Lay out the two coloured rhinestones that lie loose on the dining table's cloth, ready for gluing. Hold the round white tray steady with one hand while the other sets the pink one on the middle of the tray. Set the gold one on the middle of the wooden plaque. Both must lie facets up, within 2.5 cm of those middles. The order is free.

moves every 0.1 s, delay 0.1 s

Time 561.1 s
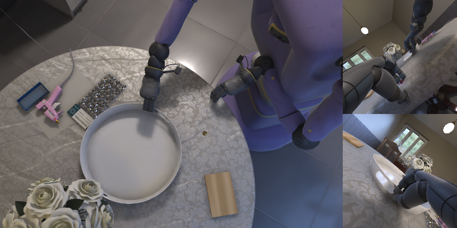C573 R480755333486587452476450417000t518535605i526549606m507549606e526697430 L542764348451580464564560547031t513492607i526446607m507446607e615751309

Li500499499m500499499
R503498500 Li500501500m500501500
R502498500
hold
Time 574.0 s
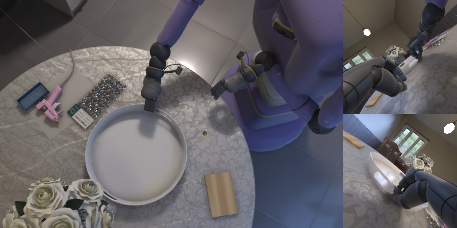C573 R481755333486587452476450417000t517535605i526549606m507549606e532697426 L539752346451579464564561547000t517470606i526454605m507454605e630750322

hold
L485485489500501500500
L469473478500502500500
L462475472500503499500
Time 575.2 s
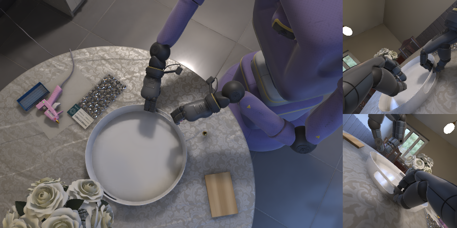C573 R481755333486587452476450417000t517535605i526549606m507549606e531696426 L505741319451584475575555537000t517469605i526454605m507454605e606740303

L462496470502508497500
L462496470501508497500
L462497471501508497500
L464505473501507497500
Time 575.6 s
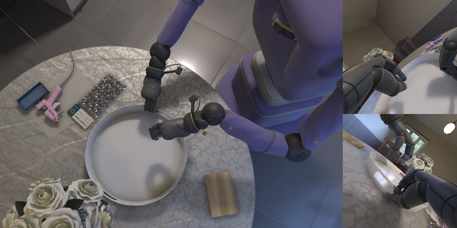C573 R481755333486587452476450417000t517535605i526549606m507549606e531696426 L486740303454587483582549528000t517469605i526454605m507454605e596731295

L467514477501506498500
L475523486
L485528494
L492526500
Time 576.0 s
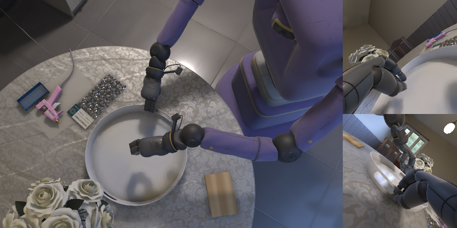C573 R481755333486587452476450417000t517535605i526549606m507549606e531696426 L472746293456589489586546522000t517469605i526454605m507454605e586723294

L495519500500500500500
L498509501
hold
hold
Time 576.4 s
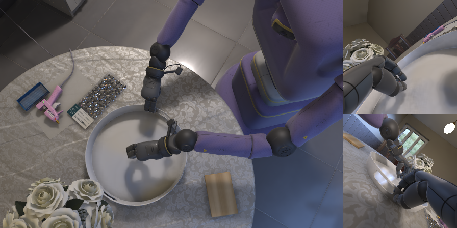C573 R481755333486587452476450417000t517535605i526549606m507549606e531696426 L469756292456589489586546522000t517469605i526454605m507454605e583724298

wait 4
L501498502
hold
hold
hold
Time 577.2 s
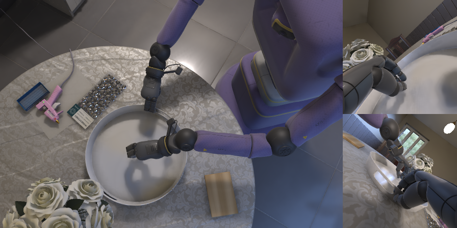C573 R481755333486587452476450417000t517535605i526549606m507549606e531696426 L469755292456589489586546522000t517469605i526454605m507454605e583724298

hold
L502500501
L501502501
L501502501
L501502501
L502503500
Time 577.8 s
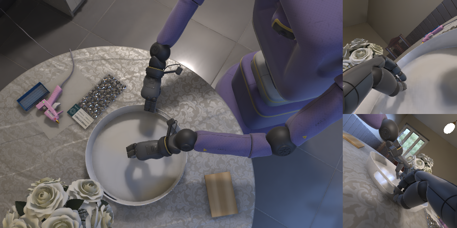C573 R481755333487587452476450417000t517535605i526549606m507549606e531696426 L469757292456589489586546522000t517469605i526454605m507454605e583724299

L501503501
L501502501
L501501501
L501502501
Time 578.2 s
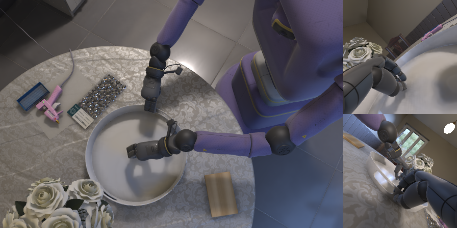C573 R481755333487587452476450417000t517535605i526549606m507549606e531696426 L469759292456589489586546522000t517469605i526454605m507454605e583724300

L501502501
L502502501
L502503501
L501498501
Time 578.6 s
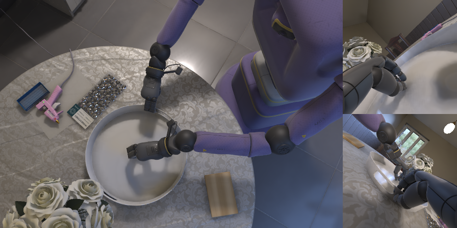C573 R481755333486587452476450417000t517535605i526549606m507549606e531696426 L469760292455589489586546522000t517468605i526454605m507454605e583725300

Lt499502501
hold
Lt499502501
hold
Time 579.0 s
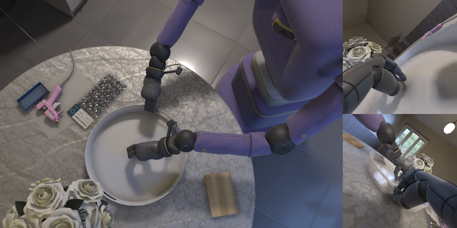C573 R481755333487587452476450417000t517534605i526549606m507549606e531696426 L469760292456589489586546522000t517468605i526454605m507454605e583725300

Lt499502501
hold
Lt499503500
hold
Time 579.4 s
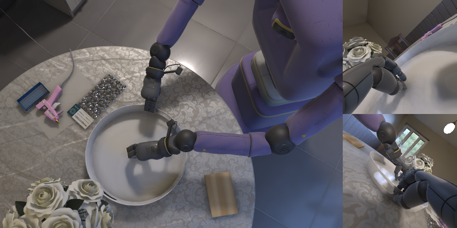C573 R481755333486587452476450417000t517534605i526549606m507549606e531696426 L469759292456589489586546522000t517468606i526454605m507454605e583725300

Li500496501m500496501
Lt499503500
Lt499502500i500496501m500496501
Lt500501500i500497501m500497501
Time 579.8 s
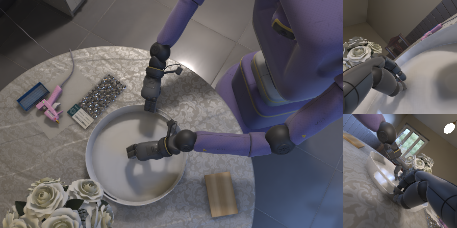C573 R481755333487587452476450417000t517534605i526549606m507549606e531696426 L469760292456589489586546522003t516469605i526451606m507451606e583725300

hold
Lt500500501
L501498500t501499501i500499500m500499500
hold
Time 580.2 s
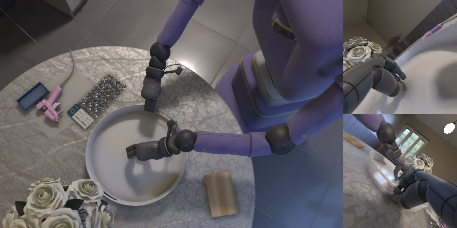C573 R481755333486587452476450417000t517534605i526549606m507549606e531696426 L469760292456589489586546522005t517469605i526448607m507448607e583725300

hold
hold
Lt499502500
Lt498504500
